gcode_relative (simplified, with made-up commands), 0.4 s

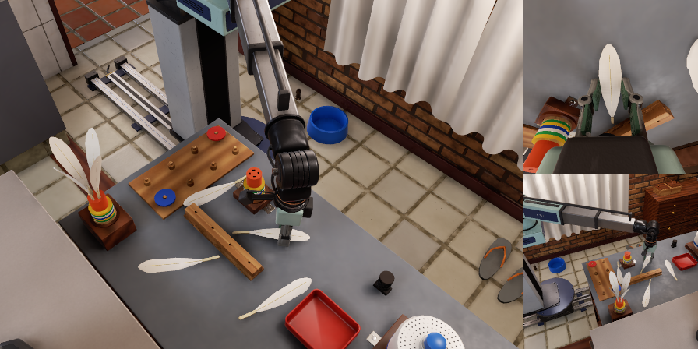R 730 -461 16, -4 -4 -100, 67 -74 0, 31. Base. Camera 1089 -887 915, -45 44 -78, 70 72 1

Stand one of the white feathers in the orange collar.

G91 G1 X-0.2 Y0.0 Z25.5 A0.0 B0.0 C0.0 S31.3
